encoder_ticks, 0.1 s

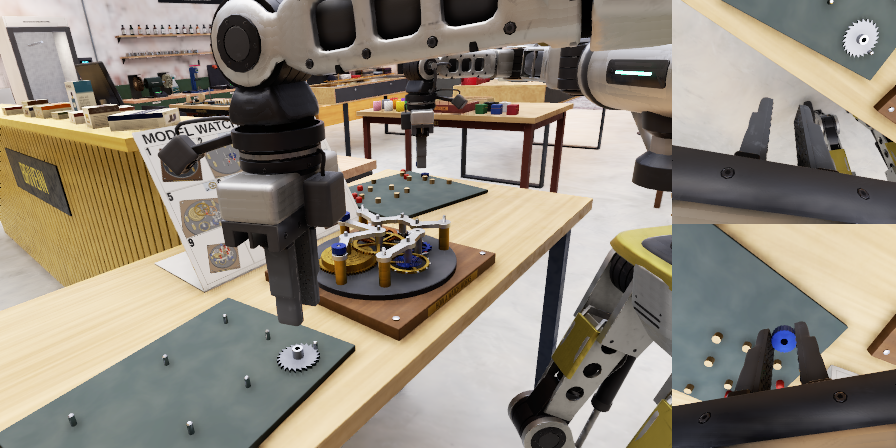R joints 90 95 -87 122 -88 92 35, 311 -405 121, 0 0 -100, 14 99 0, 21. L joints 110 37 -114 69 -71 85 5, 548 265 167, 0 0 -100, -40 -92 0, 22. Torso joints 422. Base. Camera 506 600 363, 1 -93 -36, -100 1 -7
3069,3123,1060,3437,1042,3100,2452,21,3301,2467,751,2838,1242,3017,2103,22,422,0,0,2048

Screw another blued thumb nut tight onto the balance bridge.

3071,3103,1071,3445,1049,3111,2404,0,3301,2467,751,2838,1242,3017,2102,22,422,0,0,2048
